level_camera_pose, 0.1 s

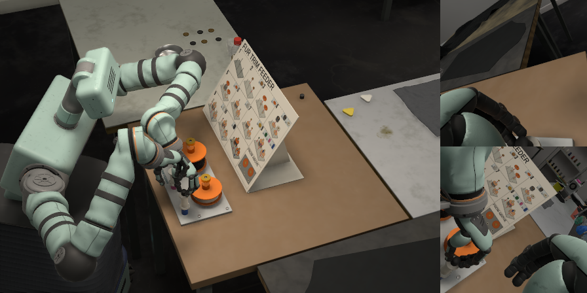R -124 1191 1163, 0 100 1, 83 0 56, 32, tips 13 17 105, 18 61 105, 3 61 105. L -98 1327 1248, -8 99 -10, -88 -2 48, 12, tips 13 -26 105, 18 -52 106, 4 -49 105. Base. Camera 1428, 0 68 73, 100 0 0
R469798541500600501583500556032t500500500i500500500m500500500 L476832562492599490412498548012t500500500i500500500m500500500 B500500500

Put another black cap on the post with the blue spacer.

Rt500499500i500501500 L475831562493599489412499547021t500505500i500494500m500493500
